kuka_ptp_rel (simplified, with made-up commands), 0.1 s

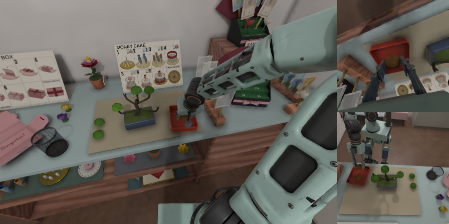R joints -125 -21 -111 134 -66 23 61, 477 50 94, 44 4 -90, -11 99 -1, 48. Torso joints 329. Camera 0 134 618, 70 -1 -72, -1 -100 0

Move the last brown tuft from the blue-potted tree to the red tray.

PTP_REL {A1 -2.69, A2 -2.01, A3 -3.05, A4 0.55, A5 -7.95, A6 -0.03, A7 7.19}
GRIP(38.6)
